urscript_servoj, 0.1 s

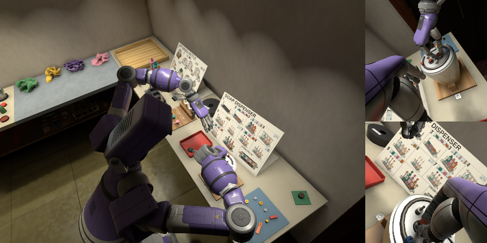R joints 118 42 -95 128 54 -72 73, 456 -47 187, 0 0 -100, 94 34 0, 3, tips 15 34 124, 16 59 126, 6 45 65, -10 42 57. L joints -27 130 51 100 141 -52 -53, 486 149 264, 0 0 -100, -17 98 0, 96, tips 15 12 123, 21 -106 124, 4 -106 125, -13 -107 122. Torso joints 436. Base. Camera 111 -538 1151, 25 63 -74, 87 -48 -11
servoj([2.0615, 0.7408, -1.6638, 2.2412, 0.9446, -1.2643, 1.2691]) # right
rq_move(246) # right
set_thumb([0.015, 0.034, 0.124]) # right
set_index([0.016, 0.059, 0.126]) # right
set_middle([0.006, 0.045, 0.065]) # right
set_ring([-0.010, 0.042, 0.057]) # right
servoj([-0.4777, 2.2729, 0.8892, 1.7537, 2.4541, -0.9002, -0.9212]) # left
rq_move(0) # left
set_thumb([0.015, 0.012, 0.123]) # left
set_index([0.021, -0.106, 0.124]) # left
set_middle([0.004, -0.106, 0.125]) # left
set_ring([-0.013, -0.107, 0.122]) # left
set_torso([0.436])
set_base([0.000, 0.000, 0.0000])

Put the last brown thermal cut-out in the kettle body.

servoj([2.0555, 0.7433, -1.6664, 2.2436, 0.9361, -1.2627, 1.2725]) # right
rq_move(255) # right
set_thumb([0.016, 0.041, 0.123]) # right
set_index([0.017, 0.052, 0.124]) # right
set_middle([0.006, 0.044, 0.065]) # right
set_ring([-0.010, 0.042, 0.058]) # right
set_base([0.000, 0.000, 0.0002])
